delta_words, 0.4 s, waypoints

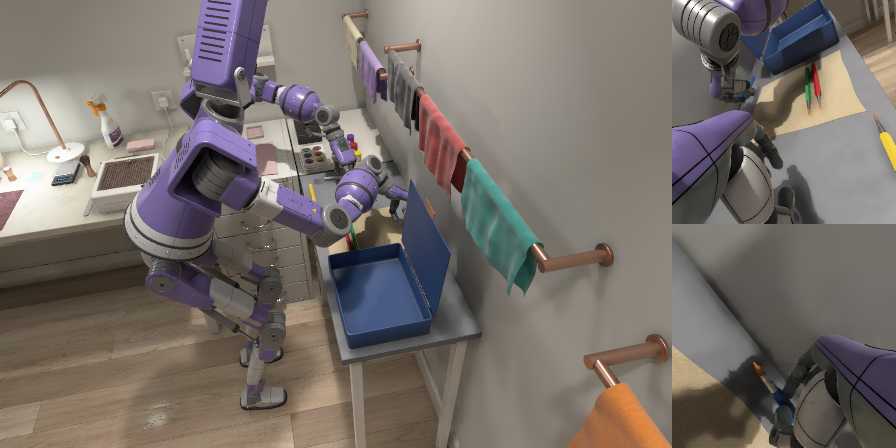R 167 1004 1144, 9 89 -44, 99 -4 12, 2, tips 17 33 106, 19 57 108, 6 44 68, -10 41 60. L -35 975 1371, 0 100 0, -54 0 84, 12, tips 17 -28 106, 17 -67 108, 6 -43 74, -10 -40 66. Base. Camera 1757, -4 65 76, 100 6 0

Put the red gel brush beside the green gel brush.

R left 45 up 13 away 46 tipaway 0 close 2t500501499i500497499m500500500r500500500 L right 2 down 10 away 56 cw 22 open 1t500500500i500501501m500500500r500500500 B500500500
